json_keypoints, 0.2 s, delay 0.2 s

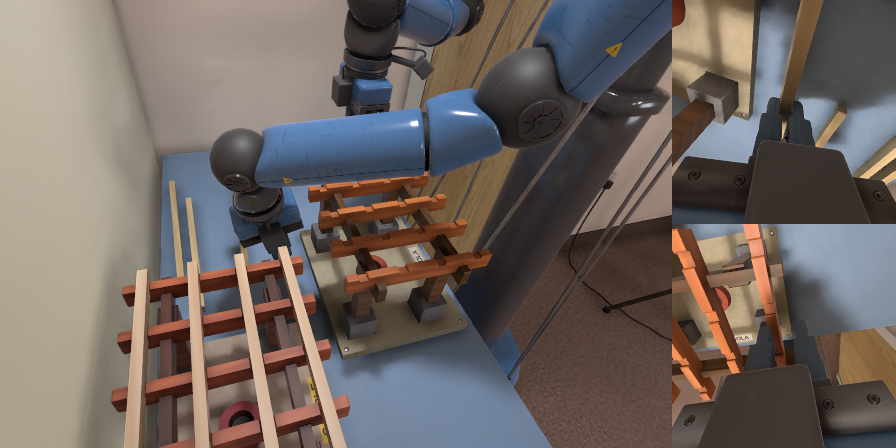R 287 -62 960, 0 0 -100, 3 -100 0, 23. L 434 14 819, -23 -20 -95, 97 1 -24, 10. Base. Camera 515 464 1299, -27 -69 -68, -95 30 8
{"right": {"points": [287.0, -61.5, 1080.0, 286.3, -40.5, 959.9, 287.7, -83.3, 960.1]}, "left": {"points": [461.9, 38.3, 933.2, 448.8, 14.2, 815.4, 419.8, 13.8, 822.5]}, "base": [0.0, 0.0, 0.000]}

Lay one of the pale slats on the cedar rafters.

{"right": {"points": [309.1, -143.6, 1095.5, 305.2, -129.8, 974.9, 314.1, -166.5, 976.3]}, "left": {"points": [469.8, 23.2, 1028.5, 458.2, -0.7, 911.1, 438.6, -1.0, 914.8]}, "base": [0.1, 0.0, 0.000]}
